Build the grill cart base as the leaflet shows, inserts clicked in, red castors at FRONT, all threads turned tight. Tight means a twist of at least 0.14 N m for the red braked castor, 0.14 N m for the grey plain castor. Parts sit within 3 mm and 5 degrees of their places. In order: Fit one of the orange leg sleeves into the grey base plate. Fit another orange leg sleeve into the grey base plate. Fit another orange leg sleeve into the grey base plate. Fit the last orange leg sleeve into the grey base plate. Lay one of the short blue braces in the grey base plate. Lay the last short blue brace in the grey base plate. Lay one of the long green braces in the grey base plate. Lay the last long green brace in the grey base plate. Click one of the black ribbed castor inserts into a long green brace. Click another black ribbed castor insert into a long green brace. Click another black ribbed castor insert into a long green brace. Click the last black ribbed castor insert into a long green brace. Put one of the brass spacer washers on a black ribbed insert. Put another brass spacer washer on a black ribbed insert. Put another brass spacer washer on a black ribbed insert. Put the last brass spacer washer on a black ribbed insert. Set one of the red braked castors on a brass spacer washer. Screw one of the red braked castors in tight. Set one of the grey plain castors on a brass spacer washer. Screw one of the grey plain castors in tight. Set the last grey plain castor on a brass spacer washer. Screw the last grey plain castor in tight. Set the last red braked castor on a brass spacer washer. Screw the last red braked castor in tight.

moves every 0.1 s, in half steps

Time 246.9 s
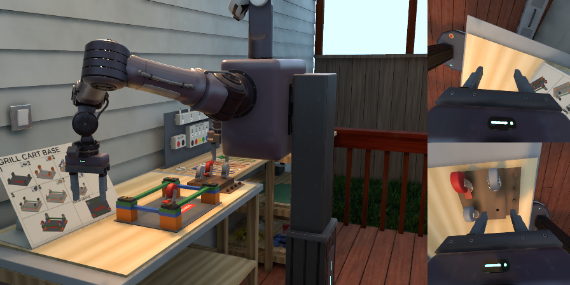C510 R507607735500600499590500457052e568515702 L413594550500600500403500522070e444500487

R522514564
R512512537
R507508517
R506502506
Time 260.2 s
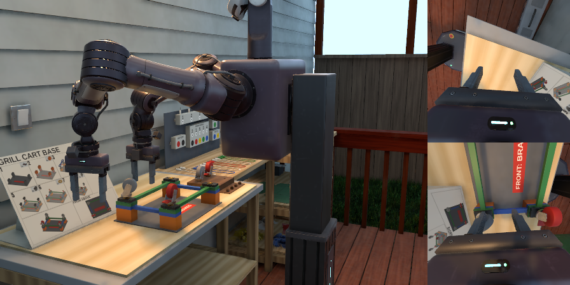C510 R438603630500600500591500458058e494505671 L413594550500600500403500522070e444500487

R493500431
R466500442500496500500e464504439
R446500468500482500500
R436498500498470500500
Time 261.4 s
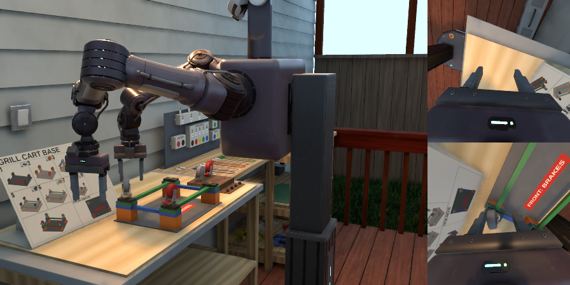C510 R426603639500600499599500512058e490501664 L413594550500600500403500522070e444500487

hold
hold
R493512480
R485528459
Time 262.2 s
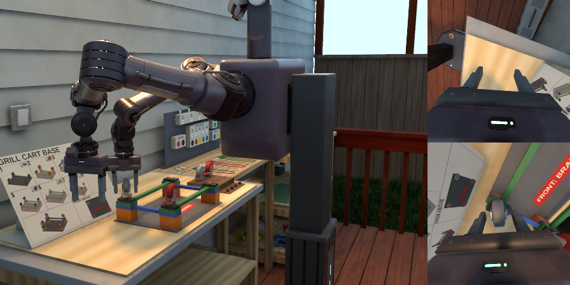C510 R422612630500600500599500511058e485508656 L412594550500600500402500522070e444500487

R504498504498506502500
R504498502500508502500
R504500500500520500500
R502500500500534500500
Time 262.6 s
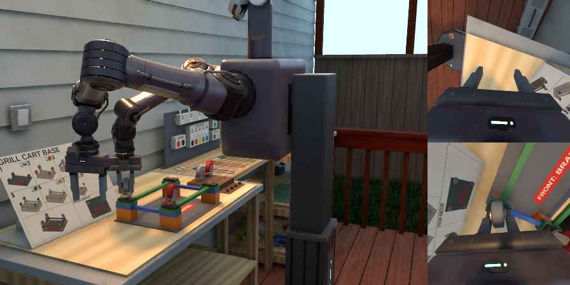C510 R422612630500600500600500505029e485509656 L413594550500600500403500522070e444500487

R502500500500540500500
R502500500500538500494
R502500500500534502500
R502498500500530500500
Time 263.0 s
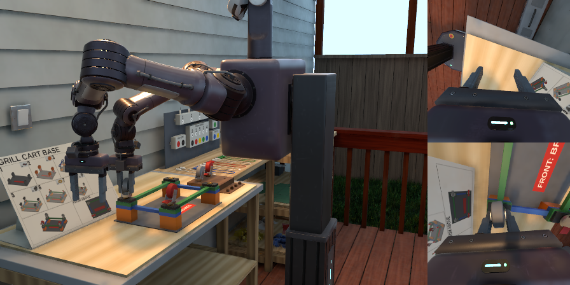C510 R422612630500600500597500475028e485512658 L413594550500600500403500522070e444500487

R502498500500528500500
R502498500500528500500e497502492
R502498500500528500500
R502498500500526500500
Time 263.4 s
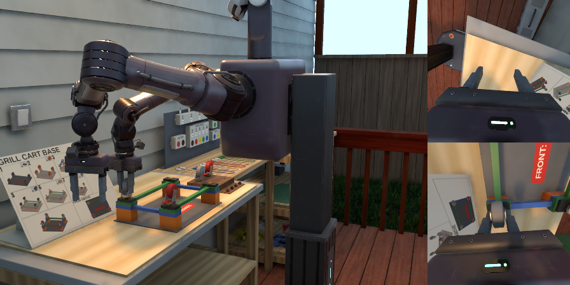C510 R422612630500600500590500456029e485512658 L413594550500600500403500522070e444500487

R502498500500520500500
R504498502500496502500
R504498502500490502504
hold
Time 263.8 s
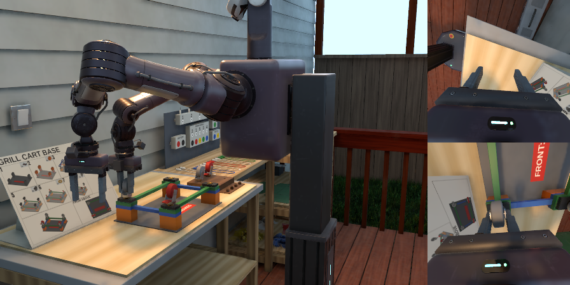C510 R422612630500600499589499455029e485512658 L413594550500600500402500522070e444500487

hold
hold
R504498502500500500523
hold
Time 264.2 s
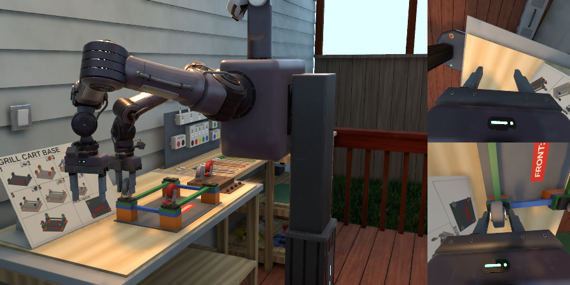C510 R422612630500600499589499455050e485512658 L413594550500600500402500522070e444500487

hold
hold
R504492498
R504468500
R504442502
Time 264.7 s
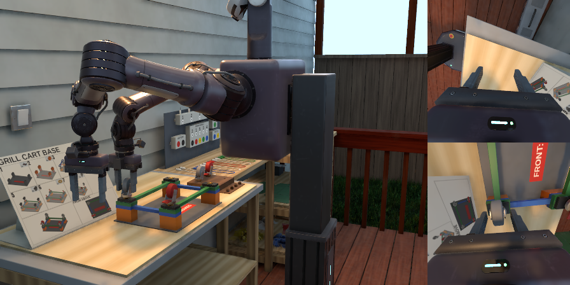C510 R422609630500600499589499455052e486511659 L412594550500600500403500522070e444500487

R504422502
R511422515
R531450548
R549482577e540478559
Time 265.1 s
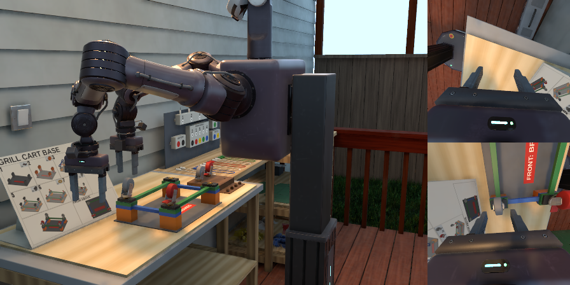C510 R425594635500600500589500455052e490502664 L413594550500600501402500522070e444500487

R556502594
R556510596
R556514594
R554514590
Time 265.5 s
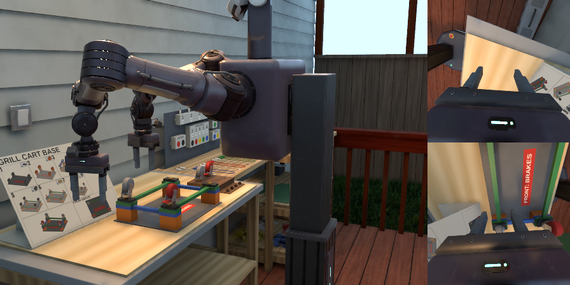C510 R437596656500600499589499455052e503501680 L413594550500600500403500522070e444500487

R554514592502498500500e551502546
R556514594e551498540
R556514592
R556512592
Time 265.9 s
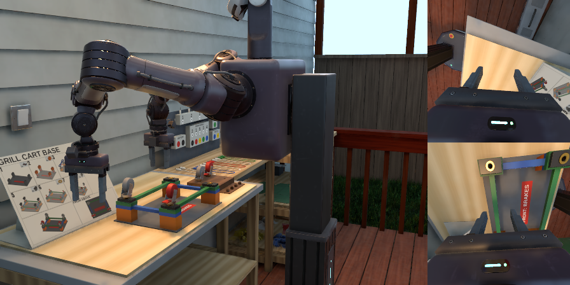C510 R448600676500600500590500456052e516501690 L413594550500600500402500522070e444500487

R554512594
R554514592
R556514592e548522525
R554512592
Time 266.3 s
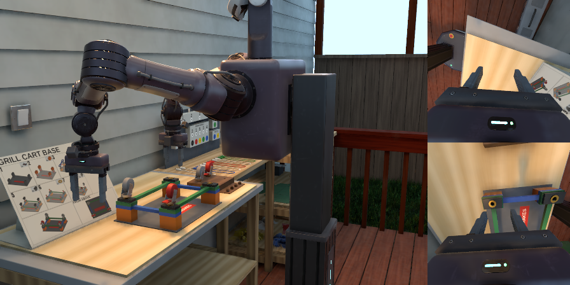C510 R460603697500600500590500456052e529504697 L413594550500600500403500522070e444501487

R554514592e541528519
R554514592
R556514592
R554512590
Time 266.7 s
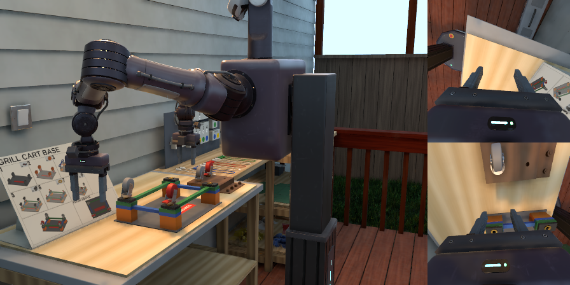C510 R472606718500600500590500456052e539509701 L413594550500600500403500522070e444500487

R550512588500498500500e514520505
R547512579e510524505
R534512554e502514502
R520510529
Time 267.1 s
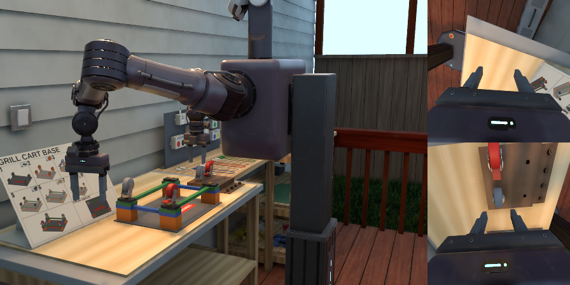C510 R481609735500600499590500457052e543512702 L413594551500600500403500522070e444500487

R511506515
R504502506
R502500500
hold
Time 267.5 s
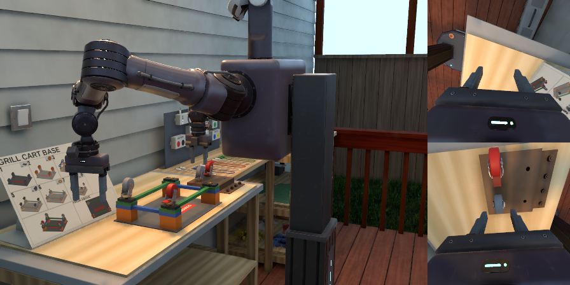C510 R483611738500600500590500457052e542513702 L413594550500600500403500522070e444500487

hold
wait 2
R500498496
R498496494
hold
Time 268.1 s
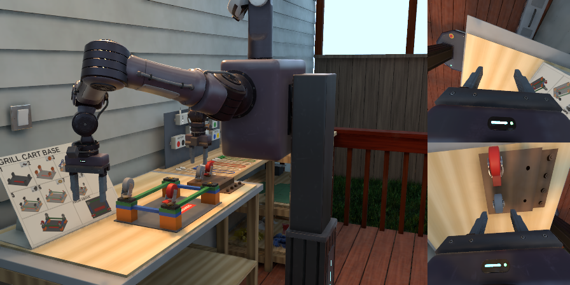C510 R482611737500600500590500457052e542513702 L413594550500600500403500522070e444500487

hold
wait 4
R502520496
R502542496e488532501
R504556496500502500500e484534501
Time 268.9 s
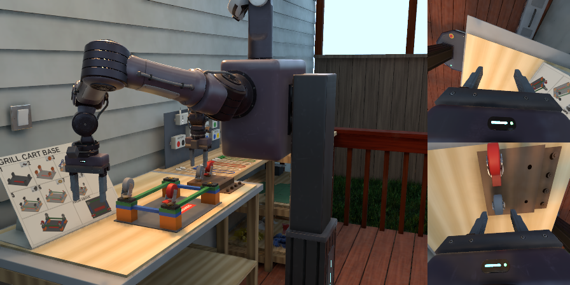C510 R482615737500600500590500457052e542516702 L413594550500600500402500522070e444501487

R504560498
R502546496502502500500
R502526496502502500473
R502512496
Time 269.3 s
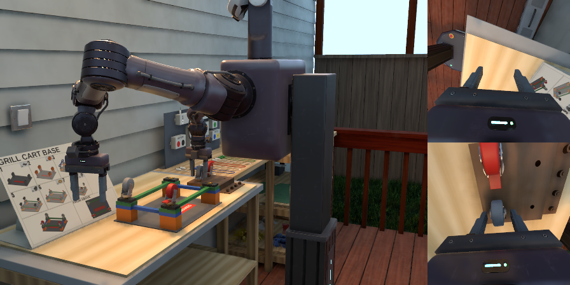C510 R483626737500600500589500455052e539521702 L413594551500600500403500522070e444500487

R502504498
hold
hold
hold
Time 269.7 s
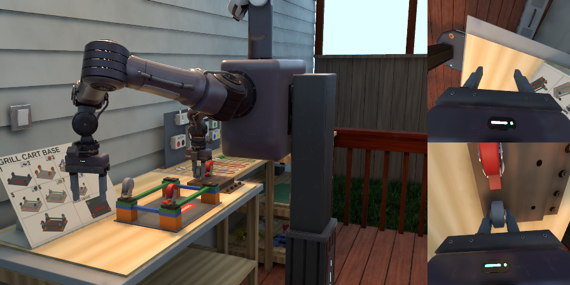C510 R483627737500600500589500455029e539521702 L413594550500600500402500522070e444500487

hold
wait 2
R502476498
R500450496
R495426490
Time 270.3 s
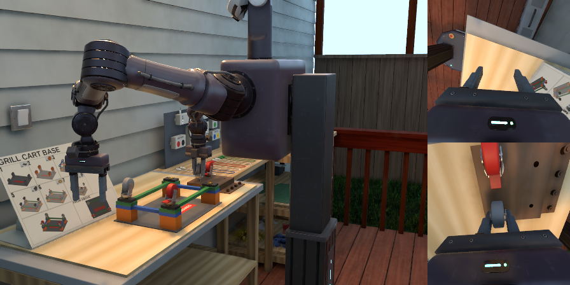C510 R483623737500600500589500455029e541519702 L413594551500600500403500522070e444500487

R489416479
R475430456
R458452435
R447472422500498500500
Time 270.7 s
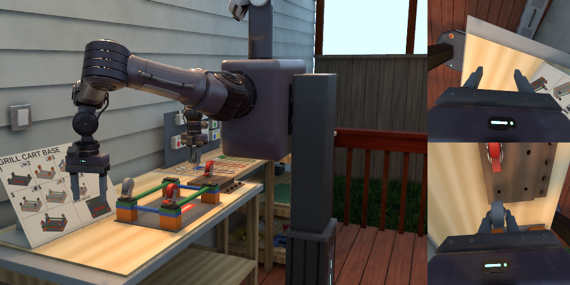C510 R477607728500600500589500455029e542514702 L413594550500600500402500522070e444500487

R443484418e460490491
R445490418e453492489
R445488418e449494487
R449490420e449494485
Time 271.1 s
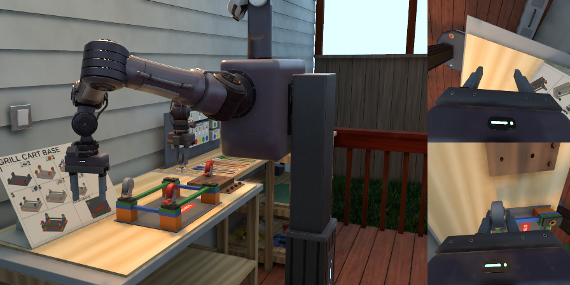C510 R464605710500600500590500456029e534512700 L413594550500600500403500522070e444500487

R451490427
R463496447
R480502467498498500500
R493504483
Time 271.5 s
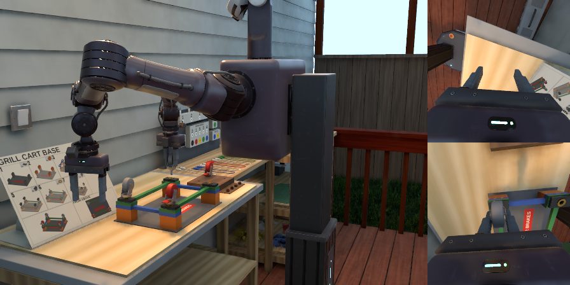C510 R455604698500600500590500456029e526511697 L413594550500600500403500522070e444500487

R498502494500500502500
hold
hold
hold
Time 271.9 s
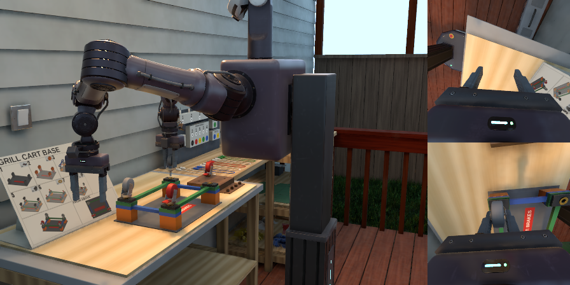C510 R455605697499600500590500456029e526512697 L413594550500600500403500522070e444500487

R502498498
hold
hold
R504498500
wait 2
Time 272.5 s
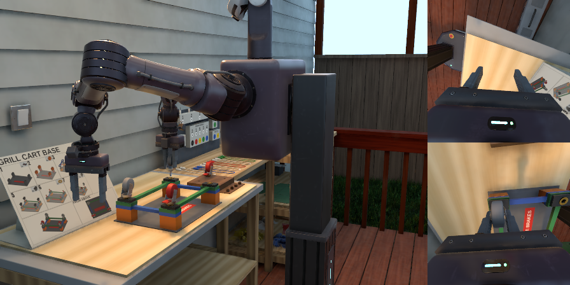C510 R455605697500600500590500456029e526512697 L413594550500600500403500522070e444500487

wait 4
R502500500
R500504500500502498500
R502506498
R502508498
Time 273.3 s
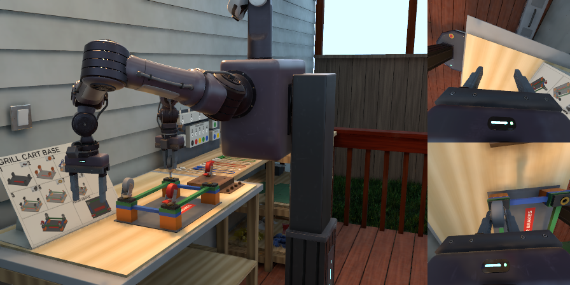C510 R455606697501600500590499456029e525512697 L413594550500600500403500522070e444500487

R502510500
R502514500
R504518498
R502518498
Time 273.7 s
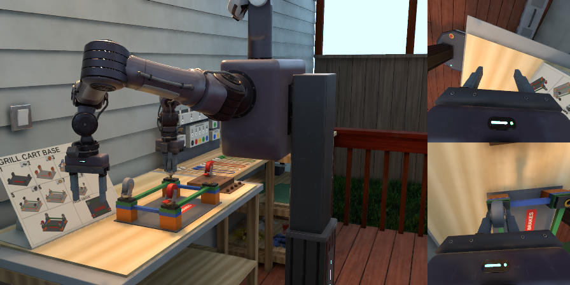C510 R455609697501600500590499456029e524514697 L413594550500600500403500522070e444500487

R502512500
R502506500
hold
hold
hold
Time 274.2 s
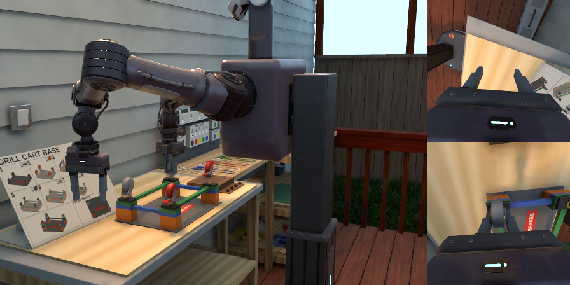C510 R455611697500600500590500456029e524515697 L413594550500600500403500522070e444500487

R500502500500538500500
R500502500500578500500
R500502500500592500500
R500502500500586500513e494506498
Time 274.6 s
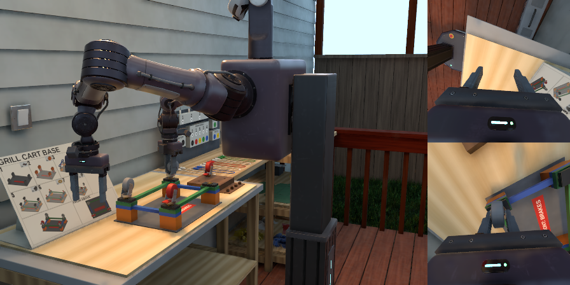C510 R455611698500600500560500420029e525518697 L413594550500600500403500522070e444500487

R500502498500552500500
R500502498500518500500
hold
hold
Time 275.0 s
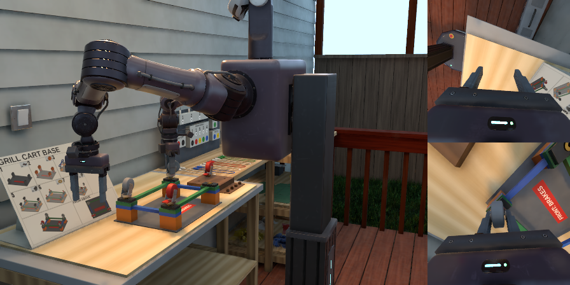C510 R455611698500600500540500408037e524517697 L413594550500600500403500522070e444500487

hold
R506494498500500500516
R518478501e512484505
R530462504500498500500e520464505
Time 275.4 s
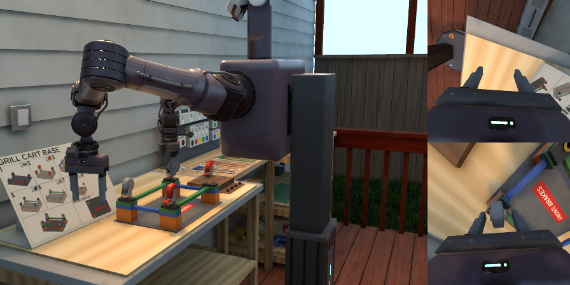C510 R456610698500600500540499408058e526516698 L413594550500600500402500522070e444500487

R538460505500486500500
R540468501500472500500
R551484485500466500500
R556494468500464500500
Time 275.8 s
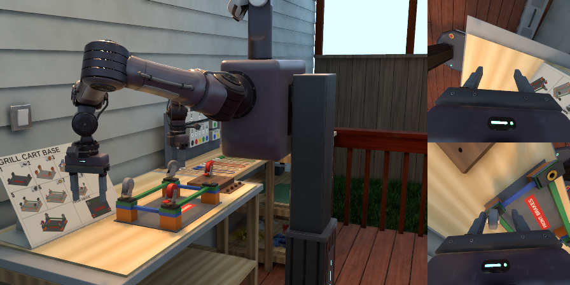C510 R465603697500600500556500417058e535511700 L413594550500600500402500522070e444501487

R540498449500464500500
R510498437500466500500
R480498443500466498500
R453500459500466498500e437488482
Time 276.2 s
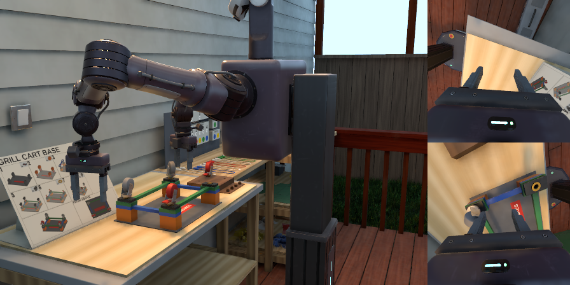C510 R468603686500600500576500435058e536511701 L413594550500600500403500522070e444501487

R439500490500466500500e433488477
R437498520500468502500e441496478
R451498547498478500500e455496481
R470498564500488500500
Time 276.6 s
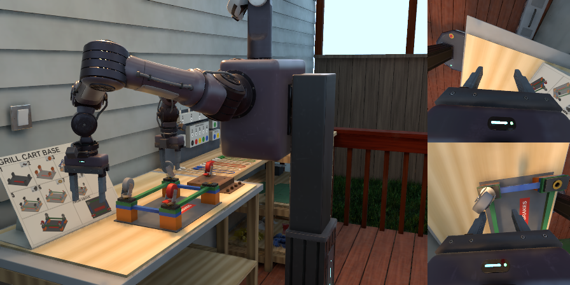C510 R455603688501600500589499454057e524509696 L412594550500600500403500522070e444500487

R499498570
R530498566500500502500
R555498548
R570498525
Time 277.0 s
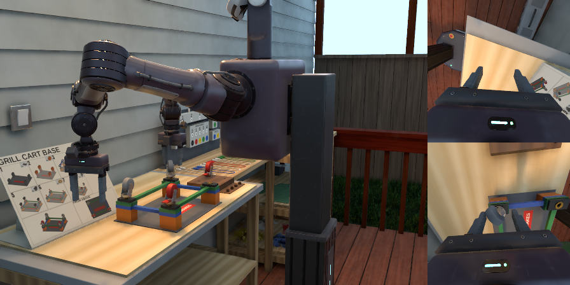C510 R459603702500600500590499456058e529509698 L413594550500600500403500522070e444501487

R573500491
R563500462
R540498441
R513498429e492494497
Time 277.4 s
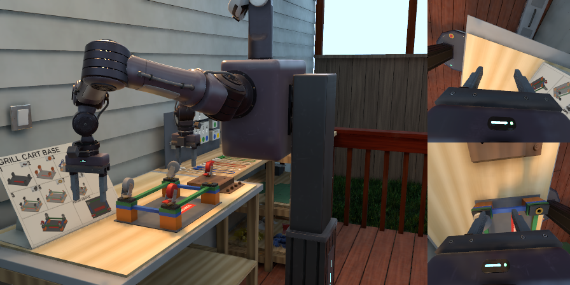C510 R472603696500600500589500455058e541510702 L413594550500600500403500522070e444501487

R479498430
R452498445
R436498472
R432500499
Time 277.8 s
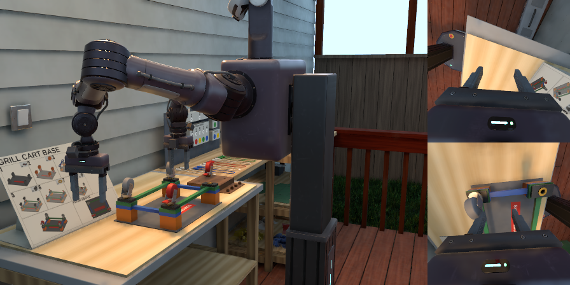C510 R463603685501600500589499455057e530508699 L413594550500600500402500522070e444500487

R442498532
R460498555
R489498567
R517498569
